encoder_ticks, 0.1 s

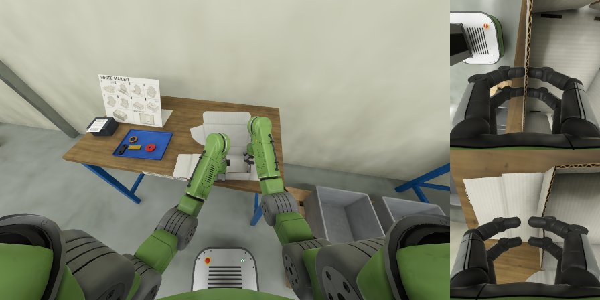R joints -7 9 41 63 113 149 36, 550 -161 64, 1 -9 -100, 3 100 -9, 10, tips 18 -13 131, 18 13 130, -18 13 130, -18 -13 130. L joints -23 -5 51 66 123 145 -35, 474 24 46, 1 -1 -100, 100 -1 1, 0, tips 19 8 129, 18 -7 129, -18 -7 130, -18 8 129. Torso joints 769. Base. Head 0 52. Camera 104 0 729, 62 0 -79, 0 -100 0
1965,2148,2519,2761,3337,3741,2454,10,18,-13,131,18,13,130,-18,13,130,-18,-13,130,1782,1995,2626,2795,3446,3696,1651,0,19,8,129,18,-7,129,-18,-7,130,-18,8,129,769,0,0,2048,2048,2639

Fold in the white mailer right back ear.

1963,2156,2507,2754,3338,3733,2461,11,18,-13,131,18,14,131,-18,16,133,-18,-13,130,1782,2001,2608,2794,3454,3684,1665,0,18,-7,118,18,17,112,-18,17,112,-18,-16,112,768,0,0,2048,2047,2639
